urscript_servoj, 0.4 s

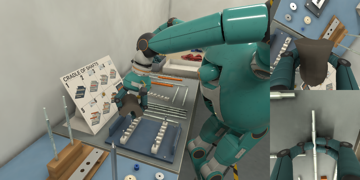R joints 96 99 -122 80 118 -49 106, 380 -625 5, 0 -2 -100, -48 -87 2, 3, tips 0 -11 129, 12 9 130, -12 9 129. L joints 135 70 -118 96 -74 61 45, 578 255 219, 27 0 -96, 96 0 27, 25, tips 0 23 146, 12 -19 147, -12 -19 147. Torso joints 439. Base. Camera 633 771 554, -13 -89 -43, -99 14 1
servoj([1.6765, 1.7275, -2.1279, 1.3931, 2.0575, -0.8474, 1.8518]) # right
rq_move(250) # right
set_thumb([0.000, -0.011, 0.129]) # right
set_index([0.012, 0.009, 0.130]) # right
set_middle([-0.012, 0.009, 0.129]) # right
servoj([2.3590, 1.2260, -2.0645, 1.6780, -1.2860, 1.0560, 0.7936]) # left
rq_move(205) # left
set_thumb([0.000, 0.023, 0.146]) # left
set_index([0.012, -0.019, 0.147]) # left
set_middle([-0.012, -0.019, 0.147]) # left
set_torso([0.439])
set_base([0.000, 0.000, 0.0000])

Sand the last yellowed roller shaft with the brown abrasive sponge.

servoj([1.6713, 1.7219, -2.1281, 1.3901, 2.0607, -0.8424, 1.8506]) # right
rq_move(255) # right
set_thumb([0.000, -0.003, 0.125]) # right
set_index([0.012, 0.002, 0.126]) # right
set_middle([-0.012, 0.000, 0.123]) # right
rq_move(212) # left
set_thumb([0.000, 0.021, 0.146]) # left
set_index([0.012, -0.017, 0.146]) # left
set_middle([-0.012, -0.017, 0.146]) # left
set_base([0.000, 0.000, 0.0001])
